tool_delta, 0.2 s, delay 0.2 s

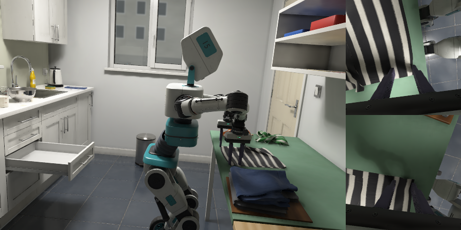R 377 540 1429, 0 100 0, -100 0 -5, 45. L 381 540 1727, 0 100 0, -99 0 11, 50. Base. Camera 1353, 1 20 98, 100 -7 0

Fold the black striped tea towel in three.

R500500503500500500494 L499500503500500500488 B500500500
